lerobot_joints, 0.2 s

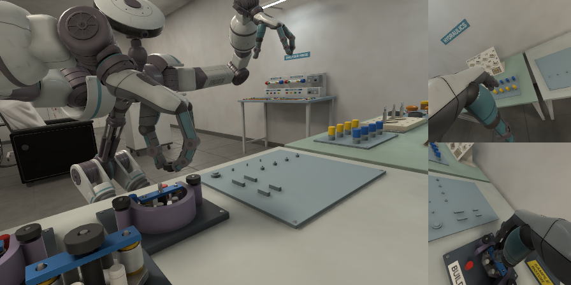R joints 167 83 -127 129 -104 60 -143, 616 -350 110, 1 0 -100, 97 23 1, 19, tips 21 37 153, 34 74 154, 9 78 154. L joints 122 78 -43 126 90 -102 44, 539 379 347, 0 0 -100, -100 0 0, 119, tips 22 14 152, 30 -130 154, 6 -130 154. Torso joints 334. Camera 940 -677 241, -55 80 -23, 83 55 -7
{"right_j1.pos": 166.7, "right_j2.pos": 82.9, "right_j3.pos": -126.8, "right_j4.pos": 129.2, "right_j5.pos": -103.8, "right_j6.pos": 60.2, "right_j7.pos": -143.3, "right_grip.pos": 16, "right_thumb_x.pos": 21.3, "right_thumb_y.pos": 36.5, "right_thumb_z.pos": 153.1, "right_index_x.pos": 33.9, "right_index_y.pos": 73.8, "right_index_z.pos": 154.1, "right_middle_x.pos": 8.8, "right_middle_y.pos": 77.8, "right_middle_z.pos": 153.7, "left_j1.pos": 122.2, "left_j2.pos": 78.5, "left_j3.pos": -42.6, "left_j4.pos": 125.5, "left_j5.pos": 89.7, "left_j6.pos": -101.8, "left_j7.pos": 44.0, "left_grip.pos": 100, "left_thumb_x.pos": 21.5, "left_thumb_y.pos": 13.6, "left_thumb_z.pos": 151.9, "left_index_x.pos": 29.9, "left_index_y.pos": -129.6, "left_index_z.pos": 153.6, "left_middle_x.pos": 5.8, "left_middle_y.pos": -130.1, "left_middle_z.pos": 154.5, "t1.pos": 334.0}

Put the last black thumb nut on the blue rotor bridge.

{"right_j1.pos": 163.9, "right_j2.pos": 86.9, "right_j3.pos": -122.9, "right_j4.pos": 127.6, "right_j5.pos": -98.9, "right_j6.pos": 59.9, "right_j7.pos": -155.2, "right_grip.pos": 3, "right_thumb_x.pos": 23.3, "right_thumb_y.pos": 53.3, "right_thumb_z.pos": 148.8, "right_index_x.pos": 32.3, "right_index_y.pos": 65.2, "right_index_z.pos": 151.4, "right_middle_x.pos": 8.4, "right_middle_y.pos": 70.0, "right_middle_z.pos": 150.8, "left_j1.pos": 122.4, "left_j2.pos": 78.4, "left_j3.pos": -42.6, "left_j4.pos": 125.4, "left_j5.pos": 89.7, "left_j6.pos": -102.1, "left_j7.pos": 43.9, "left_grip.pos": 100, "left_thumb_x.pos": 21.5, "left_thumb_y.pos": 13.6, "left_thumb_z.pos": 151.9, "left_index_x.pos": 29.9, "left_index_y.pos": -129.6, "left_index_z.pos": 153.6, "left_middle_x.pos": 5.8, "left_middle_y.pos": -130.1, "left_middle_z.pos": 154.5, "t1.pos": 332.7}
